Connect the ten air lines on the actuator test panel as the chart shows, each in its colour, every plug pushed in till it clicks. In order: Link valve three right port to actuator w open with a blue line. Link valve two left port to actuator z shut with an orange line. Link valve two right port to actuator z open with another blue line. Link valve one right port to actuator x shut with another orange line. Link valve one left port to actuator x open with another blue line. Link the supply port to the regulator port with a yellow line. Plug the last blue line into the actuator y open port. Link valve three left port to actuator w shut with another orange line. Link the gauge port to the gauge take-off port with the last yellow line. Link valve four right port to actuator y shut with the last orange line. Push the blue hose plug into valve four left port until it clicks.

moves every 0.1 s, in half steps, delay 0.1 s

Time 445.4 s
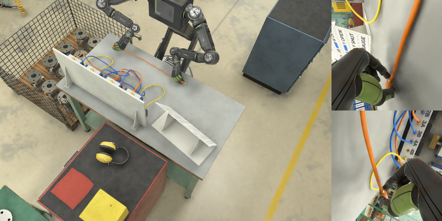C561 R418918617414550511495515401003t515533624i516558626m506545563r490542556l478541551e399864673 L546931551562567459555500584006t515468624i515437626m506456575r490460566l478461559e591868557

Lt500501500i500504499
L502502502t501497499i501506498m500500499
Lt501492497i502510496m500500497r500500497l501499498
Lt501489497i502512496
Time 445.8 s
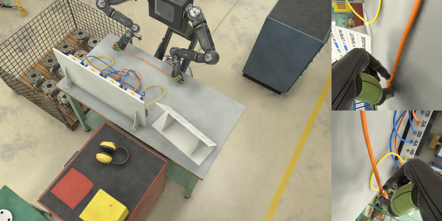C561 R417918617414550511495515401003t515533624i516558626m506545563r490542556l478541551e399864673 L546931551562567459555501584004t515467624i515439626m506456575r490460566l478461559e591868557

Lt501490497m500500497r500500497l501499497
Li502512496m500500497r500500497
Lm500500497l501500498
Lm500500497r500500497l500500498
L502500502t501488496i502514495m500500497l500500498
L502496502t502486495i503517494m500500497r500499497l500500498
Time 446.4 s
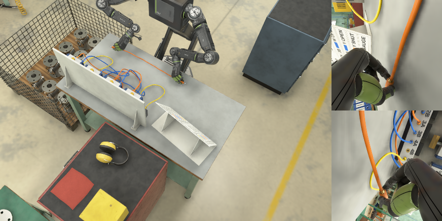C561 R418918617414550511495515401003t515533624i516558626m506545563r490542556l478541551e399864673 L546931551562567459555501584002t515465624i516440626m507456569r490460561l479460555e591868557

L502490502t501485495i503518494m500500497r500499497l500499498
L498478500500504500500t501487496i502515495m500500497l500499498e502484494
L494470498500512500500t501492498i502509497m500500497r500499498l500499498
L488468497500522500500t501494498i501507497m500499498
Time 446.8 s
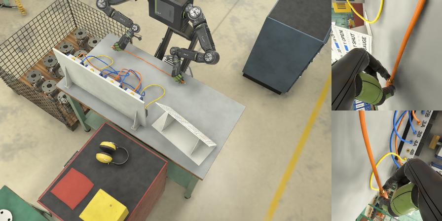C561 R418918617414550511495515401003t515533624i516558626m506545563r490542556l478541551e399864673 L546930551561567458556500583002t515465624i516441626m507456565r490459557l478459552e591867556

L482470495500528500500t501493498i501507498r500498499l500499499
L480472493500532500500
L480472493500532500500
L482472495500532500500t501492498i502509497
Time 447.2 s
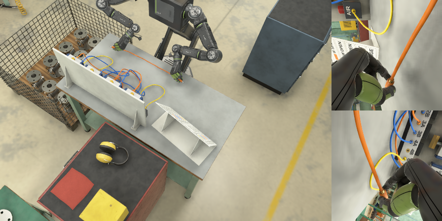C561 R418918617414550511495515401003t515533624i516558626m506545563r490542556l478541551e399864673 L542923549552567447571500571003t515466624i516441626m507455563r490458556l478458551e596861556

L484476495500530500500i501508497
L488482495500522500500t501493498
Rt500509498 L492486496500514502500i501507498
L496492500500508502500e506488502
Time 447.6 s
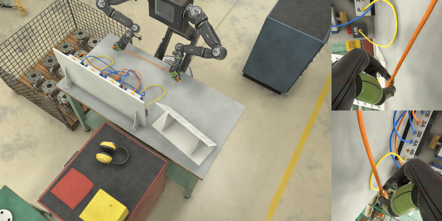C561 R418918617414550511495515401003t515533624i516558626m506545563r490542556l478541551e399864673 L538919547541567438584500555003t515466624i516441625m507455563r490457556l478458551e602856558

hold
hold
hold
hold
hold
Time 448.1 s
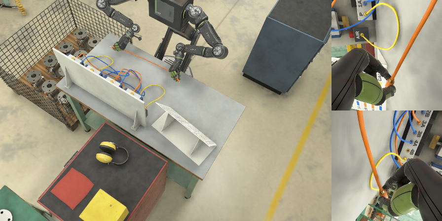C561 R418918617414550511495515401003t515533624i516558626m506545563r490542556l478541551e399864673 L538918546538567436586500552003t515466624i516441626m507455563r490457556l478458551e603854558

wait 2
B502496500
B507485500
B515472500
B521460499
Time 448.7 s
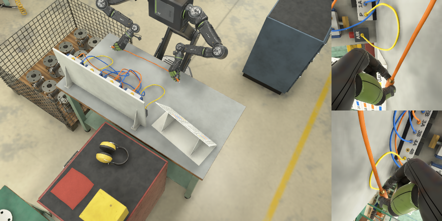C561 R416917617414550511495515401003t515533624i516558626m506545563r490542556l478541551e396864673 L536918547538567437586501552003t515466624i516441626m507455563r490457556l478458551e600854559

B523455499
L494498502500500498500 B522456499
B517466500
B510480500
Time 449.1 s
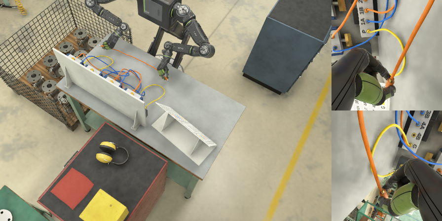C561 R394918620415551512495515401003t515533624i516558626m506545563r490542556l478541551e376864676 L513918549538567436586500551003t515466624i516441626m507455563r490457556l478458551e580854560

hold
hold
hold
hold
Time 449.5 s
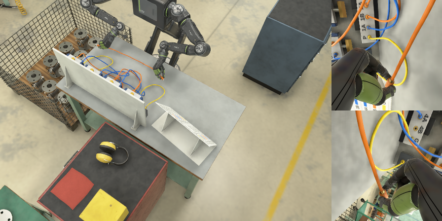C561 R390918621414550511495515401003t515533624i516558626m506545563r490542556l478541551e371864676 L510918550538567436586500552003t515466624i516441626m507455563r490457556l478458551e575854562

hold
hold
hold
hold
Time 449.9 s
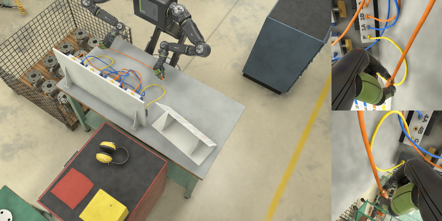C561 R389918621414550512495515401003t515533624i516558626m506545563r490542556l478541551e371864677 L509918550538567436586500551003t515466624i516441626m507455563r490457556l478458551e575854561

hold
hold
hold
hold
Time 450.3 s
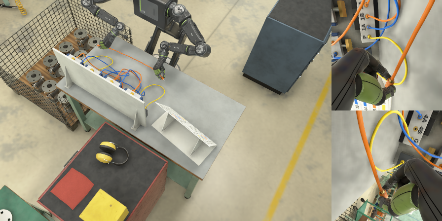C561 R390918621414550512495515401003t515533624i516558626m506545563r490542556l478541551e371864677 L510918550538567436586500551003t515466624i516441626m507455563r490457556l478458551e575854561

hold
hold
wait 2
R502494502 L496494498
R502486502 L488486495
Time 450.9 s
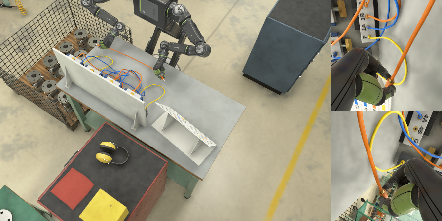C561 R389918621414550512495515401003t515533624i516558626m506545563r490542556l478541551e371864677 L509918550538567436586500551003t515466624i516441626m507455563r490457556l478458551e575854561

R506472502500496500500t501508498 L472470492
R514460499502490498500 L456454494
R525450487504484496500 L438440500
R532444474506480494500 L425432510500502500500
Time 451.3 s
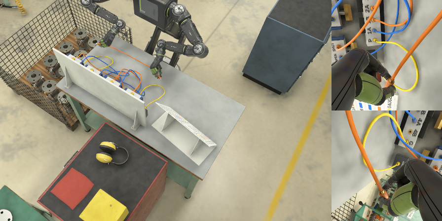C561 R392911620414551508500516401004t515533624i516558626m506545563r490542556l478541551e370861677 L502911548538567436586500551003t515466624i516441626m507455563r490457556l478458551e570853559

R536446460506474494500i501492498e498462472 L417430519500510498500e413474471
R541450448506472494500 L412432525502518494500e413462473
R541460440506472494500 L412434527502526492500
R540466434506472494500i502491497 L412436529504532492500
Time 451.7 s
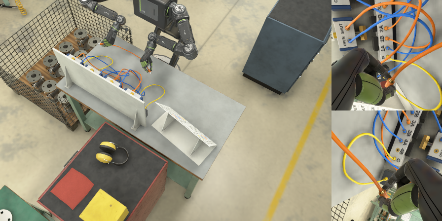C561 R400901610416554494520520404004t515533624i516558626m506544563r490542556l478541551e370854671 L484897551534567434590497543003t515466624i516441626m507455563r490457556l478458551e553847553

R534474430506472494500t501510497i502489497 L412438527504536492500t501491497i501509497
R530480426506472492500t501512496i502487496 L410440525504538492500t501489497i501511497
R524490423506472492500t501514495i502486495 L407444521504538492500t502487496i502512496e452456499
R516498421504472494500t502515495i503484494m500501500 L405448517505538490500t502486495i503514495e454456501
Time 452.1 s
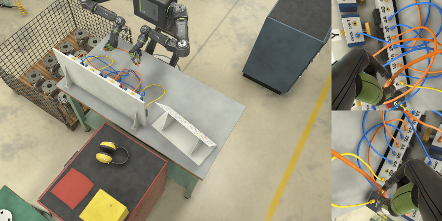C561 R407896593421559480540524412003t515533624i516558626m506544563r490542556l478541551e371849664 L464884556520567429598490517003t515466624i516441626m507455563r490457556l478458551e540839551

R507508420504472494500t502517494i503483493 L401452510505538490500t502484495i503516494m500500499e452462505
R498516422506472492500 L401458506506538492500t502484494i502516494
R486520425506472492500t503517494 L398462498506538492500
R478528429506470494500 L396468490506538492500
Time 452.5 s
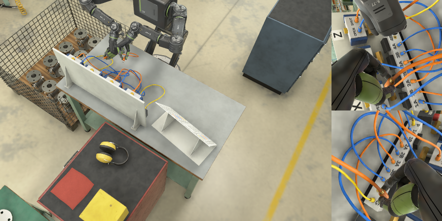C561 R409899575429563468558526423003t514533624i517557626m506545563r490542556l478541551e373847659 L441874558505569428598482489002t515465624i516441626m507455563r490457556l478458551e529831552

R468536434506470494500e502496494 L397478482504538492500
R459538438506472492500e505490488 L397484476504538492500
R453536443506474494500e505490488 L400494468504538492500
R451534451506474494500 L404502463504536494500
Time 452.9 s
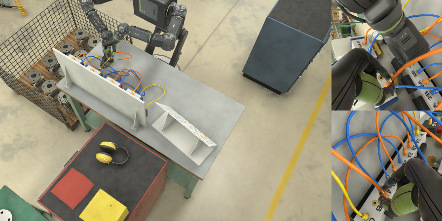C561 R402907560440568458574526438003t515533624i517557626m506545563r490542556l478541551e374846656 L418870554490573432589476462002t515465624i516441626m507455562r490457556l478458551e517828554

R454524461504480496500 L418506461504528496500
R464516472500488496500 L438508466502520496500
R479510485500494498500t503514496i501486495l500501499 L463508478500512498500
R490504493t503508498i500491497r499501499 L483504489
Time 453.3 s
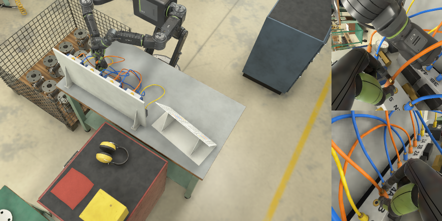C561 R393912552448571453582525448003t515533624i517557626m506545563r490542556l478541551e376845653 L401872546481575437579474445002t515465624i516441626m507455562r490457556l478458551e504832559

R500500498t503507498i501492497 L496500494
R502498500l501500500 L502500498t502489497i502511497
Rt501508498r500500501l501499501 Lt501493498i501507498
Ri501493498
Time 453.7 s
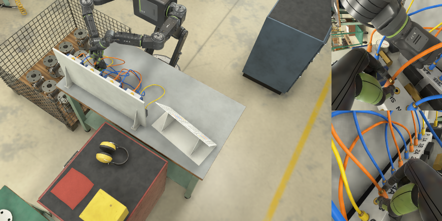C561 R393912551448571452582526449004t517532624i516557626m506545563r489543556l478542551e376845652 L399872545480575437579474444003t515465624i516441626m507455562r490457556l478458551e501833560

Lt501493498m500500501
hold
R504498502
R506498504
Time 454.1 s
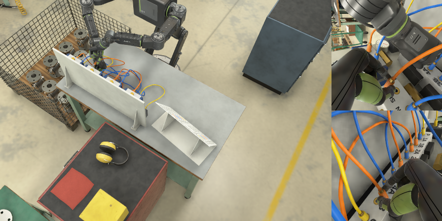C561 R392912551448571452582525449004t517533624i516558626m506545563r490543557l478541551e376845652 L399872545480575437579474444003t515466624i516441626m507455563r490457556l478458551e501833560

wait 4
R502496500
hold
hold
Rt499508498i501492498m500499501
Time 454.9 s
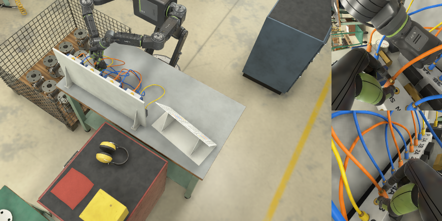C561 R393912551448571452582526449004t517533624i516558626m506545563r490543557l478541551e376845652 L399873545480575437579474444003t515466624i516441626m507455563r490457556l478458551e501833560

hold
hold
hold
hold
